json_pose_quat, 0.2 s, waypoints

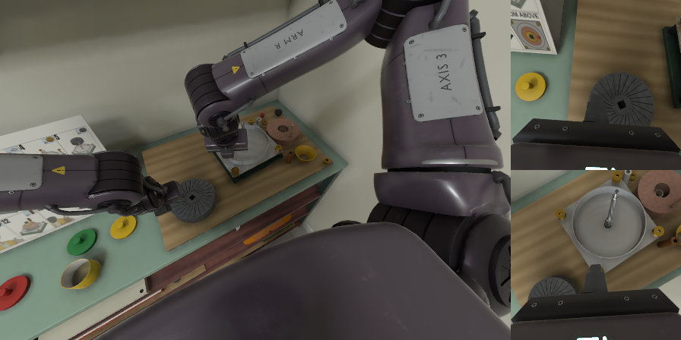R 488 -117 1018, 36 -14 -92, -35 -94 0, 0. L 449 114 951, 45 2 -89, 4 -100 0, 0. Base. Head -25 54. Camera 121 -31 1438, 52 -25 -82, -43 -90 0
{"right": {"position": [0.488, -0.117, 1.018], "rotation": [0.037, 0.965, -0.175, 0.191], "gripper": 0.000}, "left": {"position": [0.449, 0.114, 0.951], "rotation": [0.003, -0.973, -0.022, -0.232], "gripper": 0.000}, "base": [0.000, 0.000, 0.000], "head": [-0.441, 0.951]}

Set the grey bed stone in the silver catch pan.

{"right": {"position": [0.466, -0.080, 0.989], "rotation": [0.028, 0.968, -0.111, 0.222], "gripper": 0.001}, "left": {"position": [0.453, 0.138, 0.949], "rotation": [-0.006, -0.967, 0.020, -0.256]}}
